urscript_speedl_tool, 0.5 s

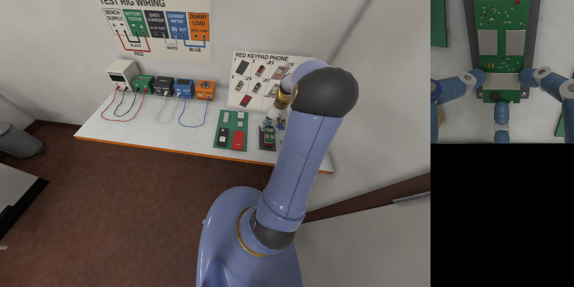R 282 564 489, 1 100 1, -77 0 64, 40, tips 0 -28 146, 24 14 146, -24 13 146. Base. Camera 618, 0 82 57, 100 0 0

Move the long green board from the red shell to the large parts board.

speedl(in_tool([0.002, 0.024, -0.022, -0.02, -0.05, 0.00]), a=5)
rq_move(211)
set_thumb([0.000, 0.000, 0.000])
set_index([0.000, 0.000, 0.000])
set_middle([0.000, 0.000, 0.000])
set_base([0.000, 0.000, 0.000])
